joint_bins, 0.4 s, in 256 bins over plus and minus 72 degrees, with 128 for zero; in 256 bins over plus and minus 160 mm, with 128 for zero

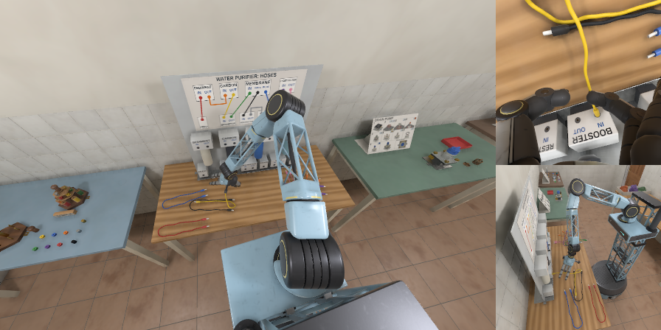R joints 17 68 35 113 -116 33 46, 685 130 890, 30 1 -95, 44 88 15, 24, tips 0 -25 158, 30 124 157, 0 23 160, -30 125 157. Torso joints 745. Base. Head -16 50. Camera 14 182 1892, 62 -18 -77, -28 -96 0

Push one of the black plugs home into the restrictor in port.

130 138 138 139 116 162 184 41 128 128 128 128 128 128 128 128 128 128 128 128 128 128 128 128 128 128
